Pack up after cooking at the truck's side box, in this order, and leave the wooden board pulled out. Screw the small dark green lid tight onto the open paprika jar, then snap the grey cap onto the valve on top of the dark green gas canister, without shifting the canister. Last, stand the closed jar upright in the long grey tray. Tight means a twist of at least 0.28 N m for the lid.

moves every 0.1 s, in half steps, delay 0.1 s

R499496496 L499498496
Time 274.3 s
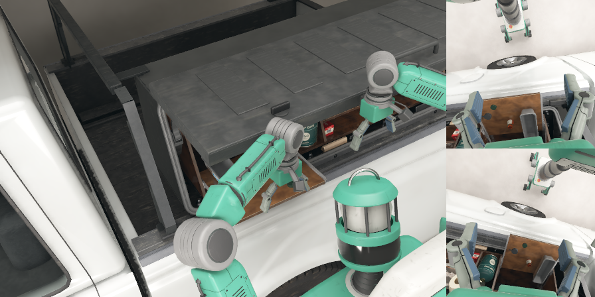C538 R582703507500600500414500448116e656687489 L519724476500600500414500448116e472682406

R501496490 L499498490
R507498482e507506504 L500498480500498500500
R511500466500502500500e513510507 L503498463500496500500
R513504450499506499500e514510508 L501500445500492500500
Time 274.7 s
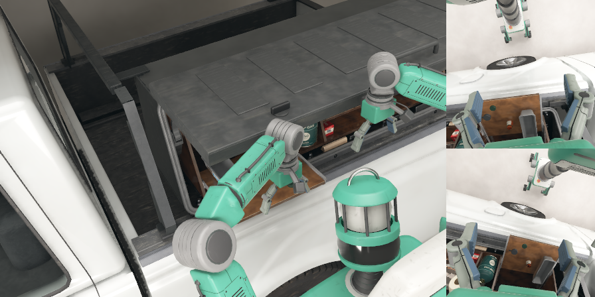C538 R583704505500600500414500449116e657688490 L519724473500600500415500447116e471682403

R500514441494518497500e506504506 L487510434500486500500e469496452
R480530435489532494500e493496501 L466524427501480499500e443510452
R448548436483548492500e473496516 L439540431500474500500e422526453
R421562441479560493500e455506543 L415552438500468500500e411538456
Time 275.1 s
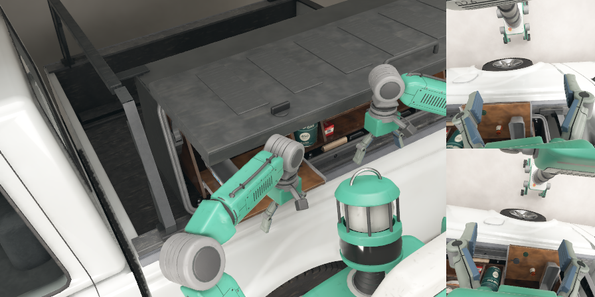C538 R581710492502600493405500468116e656687491 L514729459500600500423500436116e460683393

R407572446473568496500e448518564 L402562445500464500500e415542446
R404574449470572499500e452524562 L399566448499462499500e416550445
R408574448470574504500e459524552 L404562452500462500500e421556449
R409574446472574509500e470514530 L407558461499464501500e431556451
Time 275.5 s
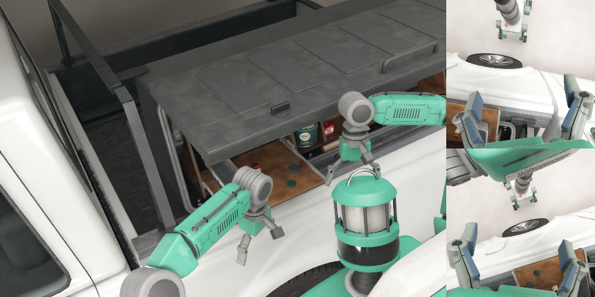C538 R561726482496597474402501518116e646691502 L493743449501600501443501418116e442694381

R409572449473574513500e479500510 L407552478499466501500e446550458
R408570454473574516500e482492496 L405548499499466501500e456544470
R409566466473576521500e490490490 L408540516499470501500e466538486
R409560483473578527500e497488483 L414534530499474501500e475530500
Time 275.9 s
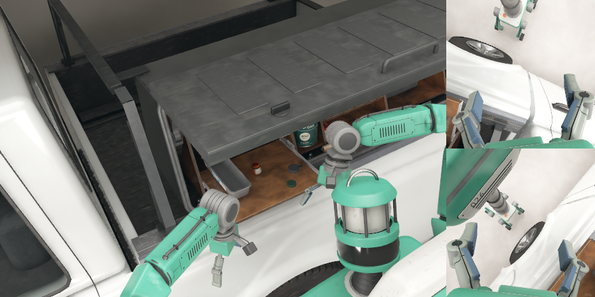C538 R541741472471589465424501565116e642689501 L473754448501600500464500407116e432704374

R414552502476582535500 L429524531500478503500e482522507
R417544516477584542500 L449516526501484501500
R435532520485570538500 L472506514501490501500
R458518517493548530500
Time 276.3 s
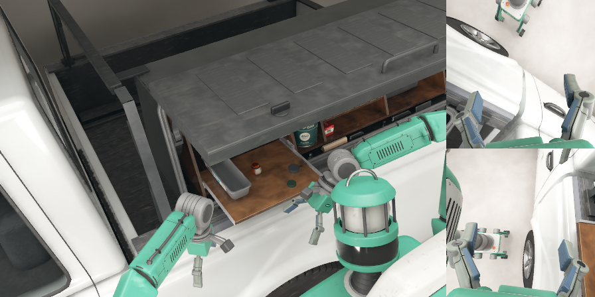C538 R524751474435573478470501595116e640683492 L461758453501600500476500403116e429707374

R472510511499532521500e474468443
R477508511499528518500e470472445
R477510509499526516500e465476451 L504498501
R476510510500526517500e460482460
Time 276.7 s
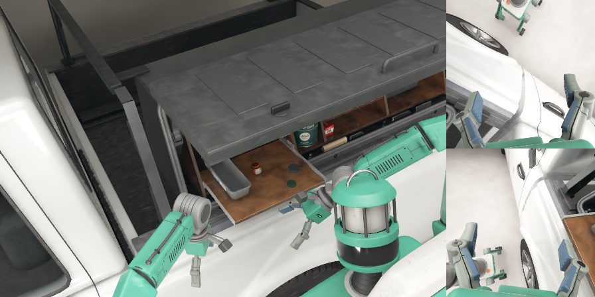C538 R518754476423563493491500600116e634678481 L460758453501600500476500403116e429707374

R475512511500528517500e455486472
R477510511501528516500e456492482
R489506506501518510500
L504496499
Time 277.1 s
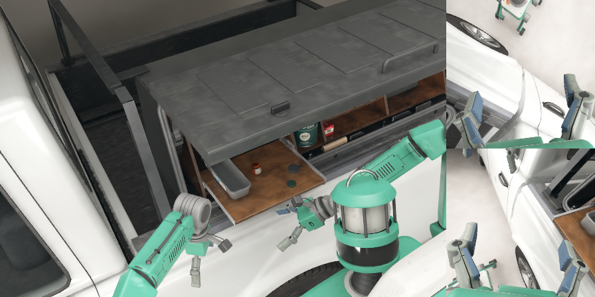C538 R513756478417555507508500600116e626676476 L460759453500600500476500403116e429707375

hold
hold
hold
hold
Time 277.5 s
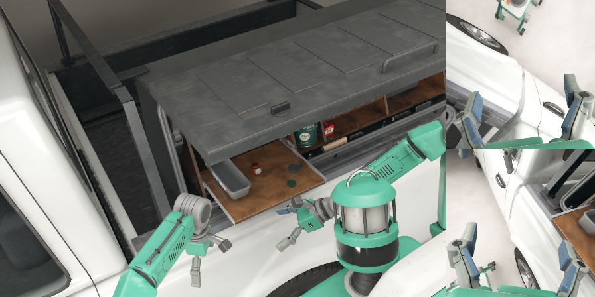C538 R513756479416555507508500600116e626676476 L460758453500600500476500403116e429707375

R504496499 L504496499
R507496499 L507494499
R507496499
hold
hold
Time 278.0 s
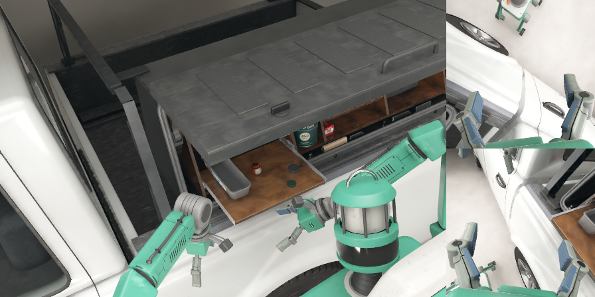C538 R513756479417555507508500600116e627676476 L461758453500600500476500403116e429707375

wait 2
R500498494
R494498489500498503500
R487500484500496506500e483510531
R480500480501492507500e477514545
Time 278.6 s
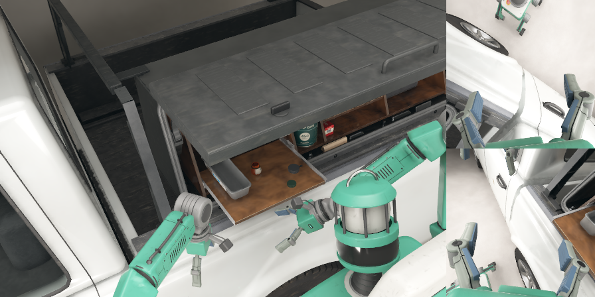C538 R512756477415553506507500600116e625676478 L461758453500600500476500403116e429707375

R477502475500492508500e472518551
R473500470500492508500e468524555
R472500466500492511500e462530564
R470496465501494513500e461538571
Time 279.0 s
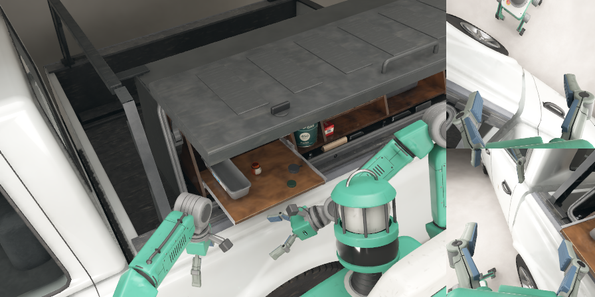C538 R505757471412548501501500600116e619680488 L461758453500600500476500403116e429707375

R472496466501496513500e458546576
R474494469500498511500e456554581
R476492473499498510500e455562582
R482492479497500508500e455572582
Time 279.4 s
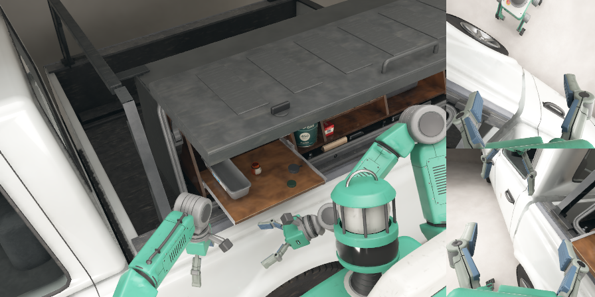C538 R499756465409541500500499600116e610690503 L461758453500600500476500403116e429707375

R486494486499504507500e456580581
R490494493500506503500e458588576
R494496500499508499500e462594569
R501498507499508496500e468596564
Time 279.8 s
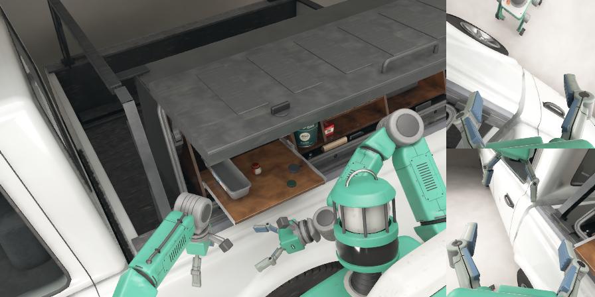C538 R496756463408540503504500600116e602707519 L461758453500600500476500403116e429707375

R507502513500508492500e470598558
R511506520500508489500e475598551
R514510523500506486500e479598544
R518512524499504484500e485594535
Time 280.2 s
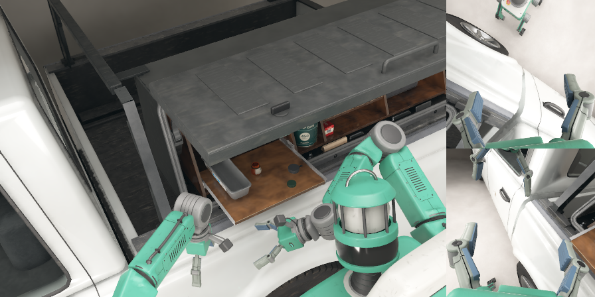C538 R497757466412546508509500600116e598722527 L461758453500600500476500403116e429707375

R521514524497502483500e489588528
R523516523499500484500e492584523
R523514520499500484500e492574517
R521514518499500484500e496560513
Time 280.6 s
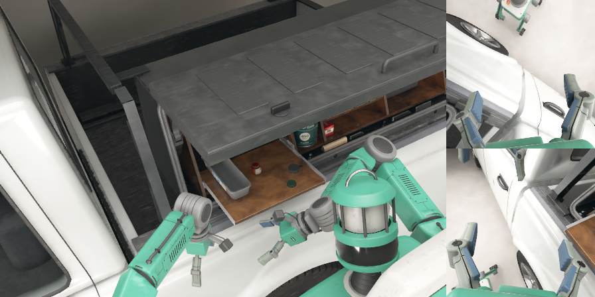C538 R501761472419558508510500600116e595744534 L461758453500600500476500403116e429707374

R518512516499498487500e496552507
R516510513500498492500e500540506
R513506507500500494500e500530506
R510502504500500494500e499514501
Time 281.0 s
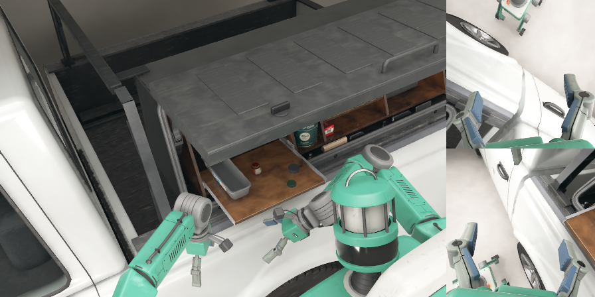C538 R504763475423563507509500600116e595751536 L461758453500600500476500403116e429707374

hold
R503498500500500500500
R503498497
hold
